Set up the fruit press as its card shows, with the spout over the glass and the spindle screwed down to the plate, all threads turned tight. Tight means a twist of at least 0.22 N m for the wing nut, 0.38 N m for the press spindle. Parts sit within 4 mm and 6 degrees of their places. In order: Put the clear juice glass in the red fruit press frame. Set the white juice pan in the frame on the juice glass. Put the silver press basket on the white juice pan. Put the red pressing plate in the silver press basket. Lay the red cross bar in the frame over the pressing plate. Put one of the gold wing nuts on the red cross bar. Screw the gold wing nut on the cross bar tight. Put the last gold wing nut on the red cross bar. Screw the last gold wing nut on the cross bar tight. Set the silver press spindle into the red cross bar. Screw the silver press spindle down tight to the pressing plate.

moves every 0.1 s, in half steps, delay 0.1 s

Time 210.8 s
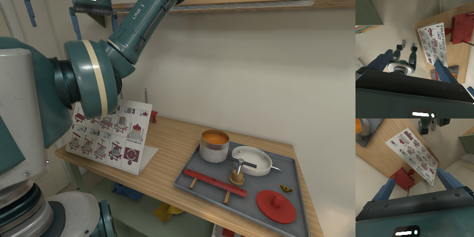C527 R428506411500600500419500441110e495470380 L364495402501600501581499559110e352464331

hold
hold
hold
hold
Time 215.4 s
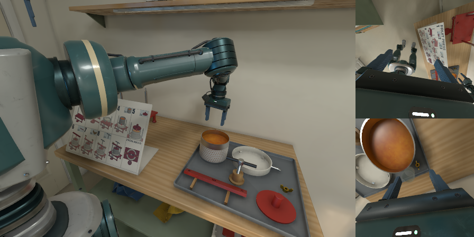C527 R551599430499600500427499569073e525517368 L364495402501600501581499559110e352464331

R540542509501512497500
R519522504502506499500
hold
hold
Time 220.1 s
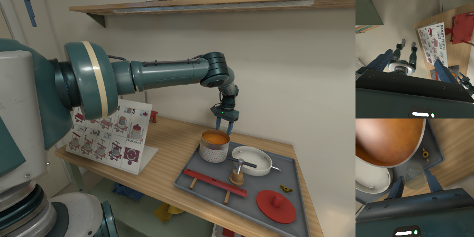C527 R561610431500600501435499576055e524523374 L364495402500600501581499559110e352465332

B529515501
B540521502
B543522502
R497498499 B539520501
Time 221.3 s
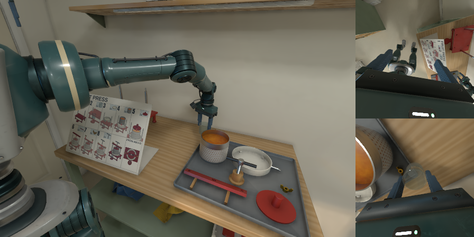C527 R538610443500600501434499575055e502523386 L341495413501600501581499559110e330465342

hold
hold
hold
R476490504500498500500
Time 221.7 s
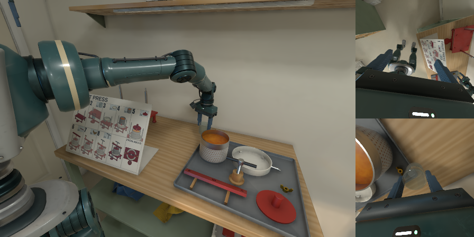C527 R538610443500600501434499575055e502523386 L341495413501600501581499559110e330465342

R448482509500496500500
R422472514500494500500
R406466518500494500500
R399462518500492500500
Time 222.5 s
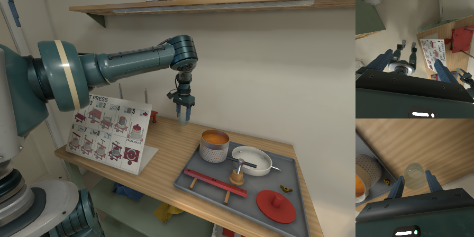C527 R504598450501600500427500569055e501512382 L341495413500600501581499559110e330465342

R397464519498492501500e496498515
R397464519498492501500e494502523
R397464519500492500500e493508529
R397466519500492500500
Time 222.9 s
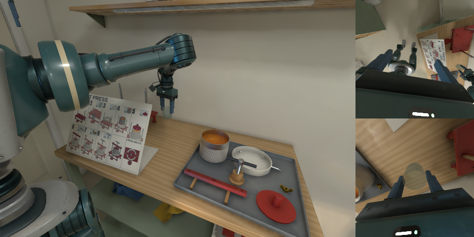C527 R482590454500600500423500564055e500512386 L341495413500600501581499559110e330465342

R397470519500492500500
R394482519500492500500
R393496520501492502500
R393514520501492502500
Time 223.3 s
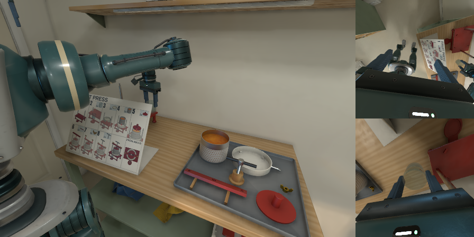C527 R459585458501600500420501560055e497517397 L341495413500600501581499559110e330465342

R395526521500492500500
R397534519500492500500
R399538518500492500500
R400540520500492500500
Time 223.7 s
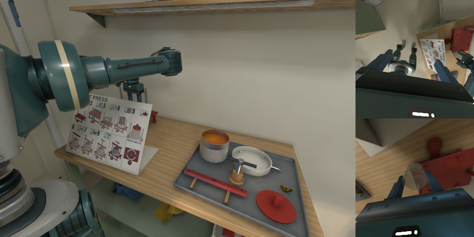C527 R437591462501600500416501555055e488527412 L341495413500600501581499559110e330465342

R406538518500494500500
R422530514501494502500
R446520510
R473510504
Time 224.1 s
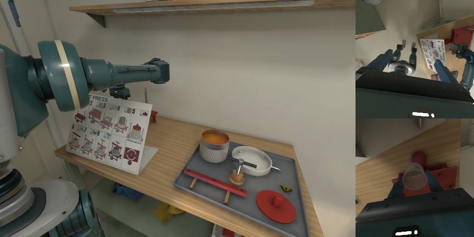C527 R419598466501600500414501551055e478536422 L341495413500600501581499559110e330465342

R491502501
hold
hold
hold
R502522499
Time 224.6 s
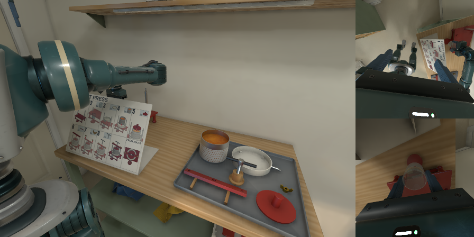C527 R417599466500600500414500551055e477537423 L341495413501600501581499559110e330465342

R503546501
R501554502
R500546500
R499526498
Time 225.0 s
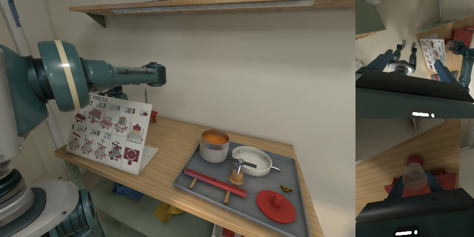C527 R417608467500600500414500551055e476539423 L341495413501600501581499559110e330465342

hold
R500500500
hold
R500502500
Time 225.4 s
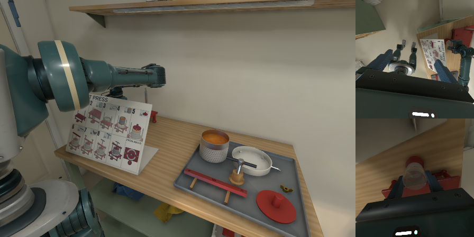C527 R417610467500600500414500551055e476540423 L341495413501600501581499559110e330465342

R500516500
R500532500
R501538502e490506507
R501538502
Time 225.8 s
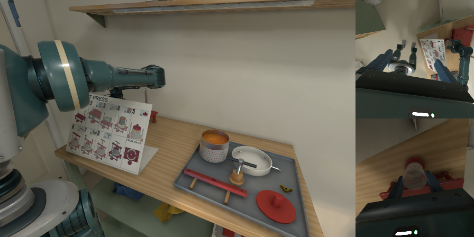C527 R418616467501600500414500551055e475541424 L341495413501600501581499559110e330465342

R500532500
R501528497499500498519
R500516500
hold
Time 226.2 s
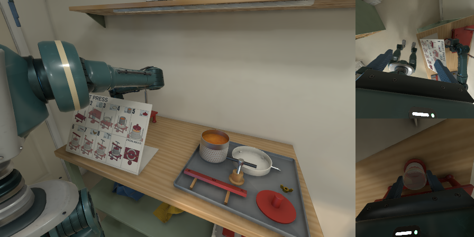C527 R418622467501600500414501551068e473543425 L341495413501600501581499559110e330465343

hold
hold
hold
R500474500
R500448500
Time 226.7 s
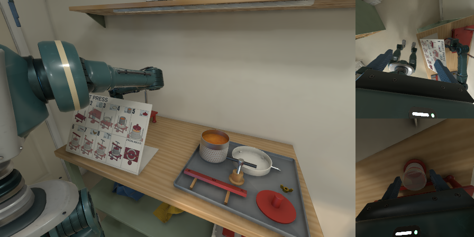C527 R418620467501600500414501551074e474542425 L341495413501600501581499559110e330465343

R500420500
R500404500
R500398500
R500402500
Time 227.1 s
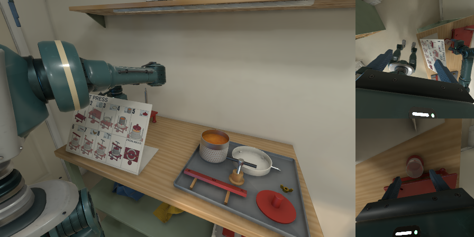C527 R417601467501600500414501551074e477537423 L341495413501600501581499559110e330465343

R500422500
R500446500500500500500
R500474500
hold
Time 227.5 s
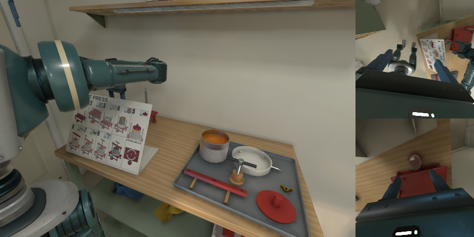C527 R417588466501600500414501551074e477534423 L341495413501600501581499559110e330465343

R498500501
hold
R500500500 B499500500
B494497500
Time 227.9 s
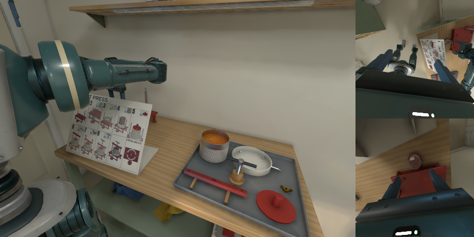C527 R417588466501600500414501551074e477534423 L341495413501600501581499559110e330465342

B486492500
B475486500
B465480500
B456475500
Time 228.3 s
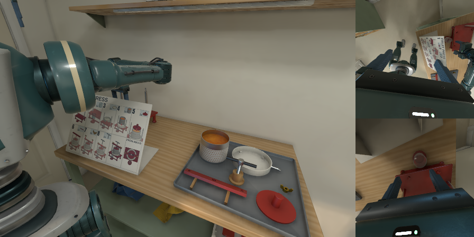C527 R427588462501600500414501551074e487534419 L350496408501600501581499559110e340465338

B450472500
B445469500
B442468500
B442467499
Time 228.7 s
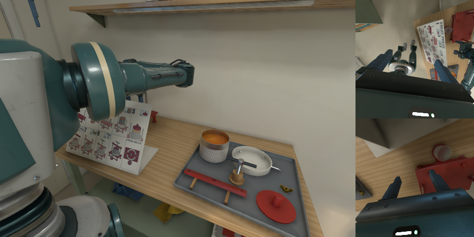C527 R451588451501600500414501551074e511534408 L375495397501600501581499559110e364465327

B444468499
B447470500
B452474500
B459477500
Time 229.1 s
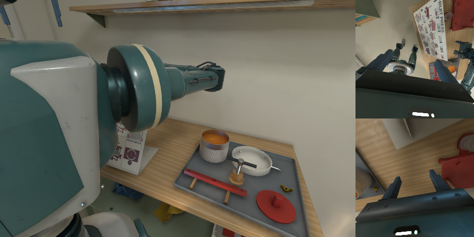C527 R475588440500600500414500551074e535534396 L399495386500600501581499559110e388465316

B468482500
B478487500
B488493500
hold
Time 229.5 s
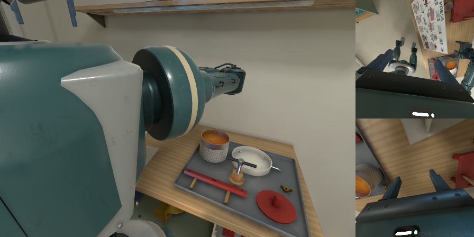C527 R486588435500600500414500551074e546534392 L410495381500600501581499559110e399465311

hold
hold
hold
hold
